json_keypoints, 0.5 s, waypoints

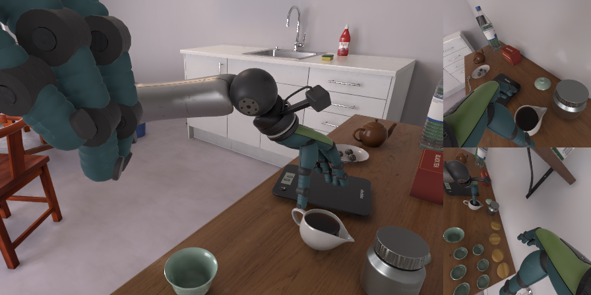R 595 0 361, 0 0 -100, 91 42 0, 96, tips 15 -12 123, 21 106 124, 4 106 125, -13 107 122, -28 104 102. L 761 402 119, 28 -19 -94, -56 -83 1, 96, tips 15 12 123, 21 -106 124, 4 -106 125, -13 -107 122, -28 -104 102. Camera 733 -75 408, -29 86 -42, 95 32 0
{"right": {"points": [595.2, 0.1, 481.0, 542.6, -24.3, 361.0, 647.8, 24.6, 361.0], "thumb": [14.9, -12.0, 123.1], "index": [21.1, 105.6, 124.2], "middle": [3.9, 106.3, 125.3], "ring": [-12.6, 106.7, 121.6], "little": [-28.2, 104.3, 102.2]}, "left": {"points": [727.5, 425.6, 231.8, 729.0, 354.0, 119.4, 793.6, 450.4, 118.8], "thumb": [15.0, 12.0, 123.1], "index": [21.1, -105.7, 124.2], "middle": [4.0, -106.2, 125.3], "ring": [-12.6, -106.9, 121.5], "little": [-28.2, -104.4, 102.2]}}

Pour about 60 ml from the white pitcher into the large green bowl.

{"right": {"points": [595.2, -0.1, 480.9, 542.6, -24.5, 360.9, 647.8, 24.4, 360.9]}, "left": {"points": [729.1, 424.4, 209.9, 730.7, 352.7, 97.6, 795.3, 449.1, 96.9], "index": [21.1, -105.6, 124.2]}}
